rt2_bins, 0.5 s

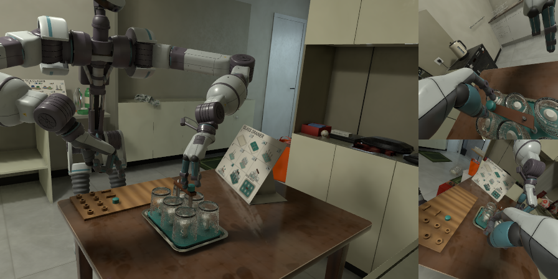R 567 -132 194, 0 -1 -100, -1 100 -1, 0, tips 44 96 117, 40 136 150, 7 50 80. L 680 144 184, 4 -3 -100, -72 69 -5, 0, tips 5 -45 154, 40 -74 156, 9 -56 86. Base. Camera 1494 -330 572, -81 53 -24, 53 85 7

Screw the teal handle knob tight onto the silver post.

0 128 128 128 128 128 128 255 128 128 128 128 128 128 128 128 128 128 128 128 128 128 128 222 145 135 128 113 122 127 128 128 128 128 128 128
